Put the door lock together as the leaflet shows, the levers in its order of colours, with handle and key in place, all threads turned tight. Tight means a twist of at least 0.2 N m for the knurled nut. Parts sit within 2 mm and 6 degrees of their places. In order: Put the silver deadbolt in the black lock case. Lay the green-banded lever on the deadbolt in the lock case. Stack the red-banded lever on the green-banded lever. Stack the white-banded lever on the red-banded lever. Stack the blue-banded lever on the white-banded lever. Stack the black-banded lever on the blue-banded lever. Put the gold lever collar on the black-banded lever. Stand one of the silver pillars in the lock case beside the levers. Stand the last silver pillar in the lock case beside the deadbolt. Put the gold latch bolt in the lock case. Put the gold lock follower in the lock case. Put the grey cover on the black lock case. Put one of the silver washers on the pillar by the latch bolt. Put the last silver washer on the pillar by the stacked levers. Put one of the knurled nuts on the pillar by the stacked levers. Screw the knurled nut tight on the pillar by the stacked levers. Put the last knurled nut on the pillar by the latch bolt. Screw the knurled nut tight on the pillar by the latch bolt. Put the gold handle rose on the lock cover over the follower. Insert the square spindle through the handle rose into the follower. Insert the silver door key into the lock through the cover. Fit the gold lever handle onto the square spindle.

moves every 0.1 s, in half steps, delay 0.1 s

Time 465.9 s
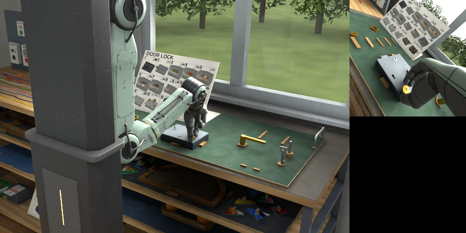C522 R519668623500600500515500599031t520531649i530581650m508581650r487549579e459637534

R502500499501432502500
R502500499499458503500
R500500500498486501500
hold
hold
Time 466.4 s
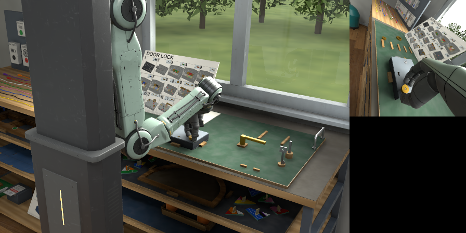C522 R520668623500600501476499597031t520531649i530581650m508581650r487549579e468637542

hold
hold
Rt500503500i500496500m500497500
Rt500504500i500495500m500495500
Rt500504500i500495500
